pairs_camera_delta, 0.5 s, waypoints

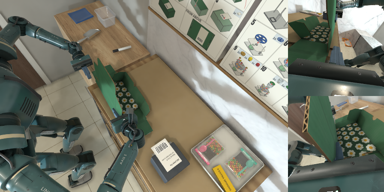R -137 70 818, -52 -47 71, 85 -35 39, 3. L -308 -110 955, 50 83 -25, -86 44 -28, 0. Base. Camera 815, 2 -53 -85

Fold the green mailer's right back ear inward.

R: position x=-6 y=+4 z=-1 rotation rx=+3.1 ry=+4.7 rz=-3.0 grip=-3 | L: position x=+35 y=+13 z=-7 rotation rx=+0.1 ry=+0.0 rz=+0.3 grip=+13 | base forward=+0 left=+0 turn_left=+0.0
